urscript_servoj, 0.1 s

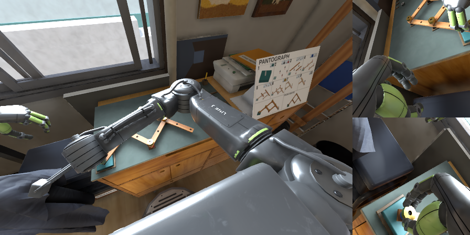R joints 82 -7 -93 105 45 -86 85, 345 186 56, 1 1 -100, 88 48 1, 17, tips 11 29 124, 24 58 124, 8 63 126, -10 43 56, -22 42 51. L joints 97 69 -93 81 124 -74 -61, 486 364 134, 0 0 -100, -34 94 0, 33, tips 15 -23 124, 23 -71 126, 6 -70 125, -10 -40 66, -21 -39 59. Torso joints 358. Base. Head -21 51. Camera 93 -23 501, 59 -23 -78, -36 -93 0
servoj([1.4377, -0.1207, -1.6201, 1.8334, 0.7771, -1.4991, 1.4868]) # right
rq_move(211) # right
set_thumb([0.011, 0.029, 0.124]) # right
set_index([0.024, 0.058, 0.124]) # right
set_middle([0.008, 0.063, 0.126]) # right
set_ring([-0.010, 0.043, 0.056]) # right
set_little([-0.022, 0.042, 0.051]) # right
servoj([1.6869, 1.2002, -1.6164, 1.4188, 2.1570, -1.2968, -1.0640]) # left
rq_move(168) # left
set_thumb([0.015, -0.023, 0.124]) # left
set_index([0.023, -0.071, 0.126]) # left
set_middle([0.006, -0.070, 0.125]) # left
set_ring([-0.010, -0.040, 0.066]) # left
set_little([-0.021, -0.039, 0.059]) # left
set_torso([0.358])
set_base([0.000, 0.000, 0.0000])
set_head([-0.3724, 0.8902])

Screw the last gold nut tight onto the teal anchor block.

servoj([1.4375, -0.1204, -1.6190, 1.8313, 0.7792, -1.5070, 1.4904]) # right
rq_move(250) # right
set_thumb([0.022, 0.057, 0.113]) # right
set_index([0.022, 0.050, 0.120]) # right
set_middle([0.005, 0.043, 0.116]) # right
set_ring([-0.011, 0.042, 0.056]) # right
set_little([-0.021, 0.041, 0.052]) # right
servoj([1.6870, 1.1992, -1.6165, 1.4188, 2.1566, -1.2966, -1.0632]) # left
rq_move(169) # left
set_middle([0.006, -0.071, 0.125]) # left
set_base([0.000, 0.000, -0.0002])
set_head([-0.3704, 0.8906])
